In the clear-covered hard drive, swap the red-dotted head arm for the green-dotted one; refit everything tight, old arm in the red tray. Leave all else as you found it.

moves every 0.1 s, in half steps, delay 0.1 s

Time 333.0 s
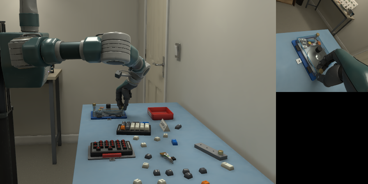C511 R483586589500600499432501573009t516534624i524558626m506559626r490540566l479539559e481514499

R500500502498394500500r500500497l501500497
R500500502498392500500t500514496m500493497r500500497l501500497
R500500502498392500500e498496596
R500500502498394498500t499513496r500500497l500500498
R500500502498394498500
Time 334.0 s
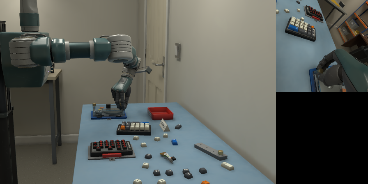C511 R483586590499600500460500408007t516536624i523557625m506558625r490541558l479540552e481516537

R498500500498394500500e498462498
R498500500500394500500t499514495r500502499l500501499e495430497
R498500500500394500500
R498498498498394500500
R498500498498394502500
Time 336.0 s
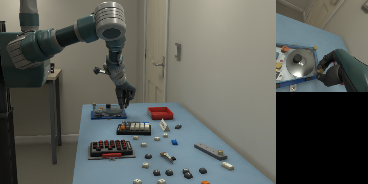C511 R483584589500600500545500589007t515535624i524556625m507559626r490543556l478542551e476491497

hold
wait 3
R500498502
hold
hold
hold
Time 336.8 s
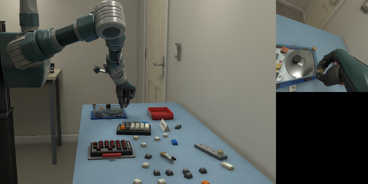C511 R484583589500600500545500589007t515535625i524557625m507559626r490543556l478542551e476490497

R498498502
R498492502
R500472498
R506456489498504500500
R530462457500516500500e479490446
R555480426500526500500e479534406
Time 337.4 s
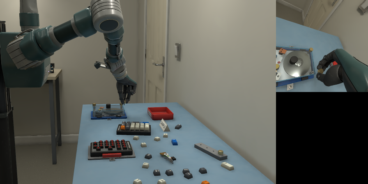C511 R487576586500600500550500587007t515535625i524557625m507559626r490543556l478542551e472485492

R570494402500530500500e473548396
R574498399500530500500e467544405
R574498401500530500500e463540414
R572500401498530500500e462540427
R574500399498530498500
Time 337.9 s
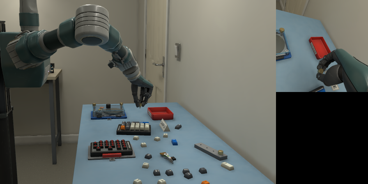C511 R505575561500600500570500571007t515535625i524557625m507559626r490543556l478542551e465495471

R574500399498530498500
R574498399500530500500
R574498401500530500500
R574498399498530500500e479524473
R574498399498530500500
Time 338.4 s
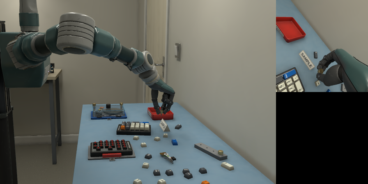C511 R526575533500600500587500549007t515535625i524557625m507559626r490543556l478542551e456501458

R574498399500530498500
R574498399498530498500
R574498399498530500500t501512496i499496499m499492496
R574498399498530500500t501513496i499495499m499491496
R574496399498530498500t502514495i499495498e516506514
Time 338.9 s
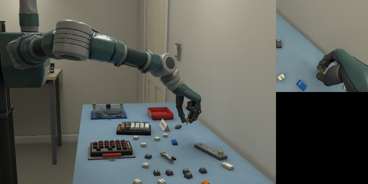C511 R549575502499600500598501520007t515536624i524557625m506559625r490543556l478542551e455506455

R572502401498530498500i499494498e522506521
R561518417498528498500
R546538436498524500500t501513496
R525548467500514498500
R508546493500504498500
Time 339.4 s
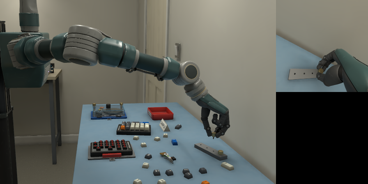C511 R563581482499600500600501498007t515536624i524557625m506559625r490543556l478542551e460509460

R497528503t500511496i499496498
Rt500509497i499497499m500493497
hold
hold
hold
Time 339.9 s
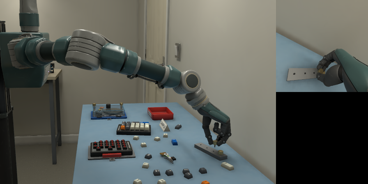C511 R564587482500600500600500498007t515535624i524557625m507558625r490543556l478542551e462512461

hold
hold
R495496503
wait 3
R497500503
R497504505
R496508507
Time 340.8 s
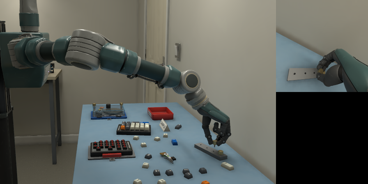C511 R564587482500600500600500498007t515535624i524557625m507558625r490543556l478542551e462512461

R496508507
R496508507
R496508507
R497506505
R498504502
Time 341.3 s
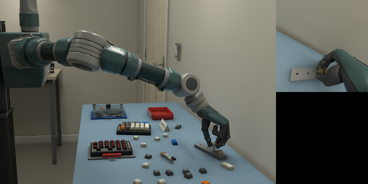C511 R564590483500600500600500498007t515535624i524557625m507558625r490543556l478542551e463513462

R498504502
R497504503
R497504503
R496504501
R496506501
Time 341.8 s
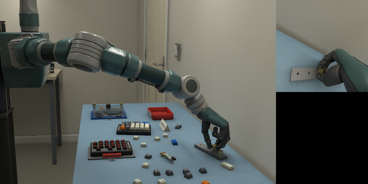C511 R564591483500600500600500498007t515535624i524557625m507558625r490543556l478542551e463514462

hold
hold
hold
Rt500506498i499498499m499495498
R498498502t500502500i500499500m500499500
Rt500499500i500501500m500501500
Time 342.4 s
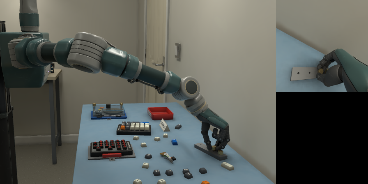C511 R564592483500600500600500498008t515535624i524557625m506558625r490543556l478542551e463514462

Rt500499500i500502500m501502500
Rt500498500i500502500m500502500
Rt500498500i500503500m500502500
Rt500494500i500507500m500506500r500499502l500499501
Rt500495500r500498504l500499504
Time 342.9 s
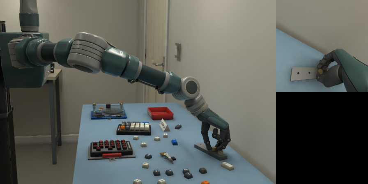C511 R564592483500600500600500498014t515532625i524560625m507561626r490543556l478542551e463514462

Rr500497505l500499503
Rt500499500m500501500r500499506l501498505
Rl500500503
R497494503r500500504l500500503
R497486503500504500500l500500502
